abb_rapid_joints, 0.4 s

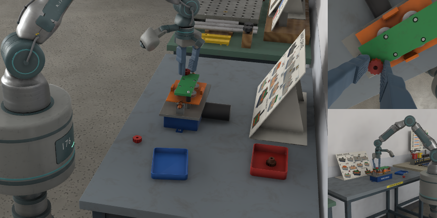R joints -37 33 97 0 50 -99, 483 339 144, -1 -1 -100, -70 -71 1, 27. Torso joints 208. Base. Camera 867 -1450 941, -22 86 -46, 97 25 2
MoveAbsJ [-36.9,32.7,97.3,-0.1,50.4,-98.7], vmax, fine, tool0;
g_MoveTo 26.6;
Set_torso [208.4];
Set_base [0.0,0.0,0.0];

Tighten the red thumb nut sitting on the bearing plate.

MoveAbsJ [-37.5,32.6,97.4,-0.4,50.0,-72.8], vmax, fine, tool0;
g_MoveTo 0.2;
Set_base [0.0,-0.2,0.0];
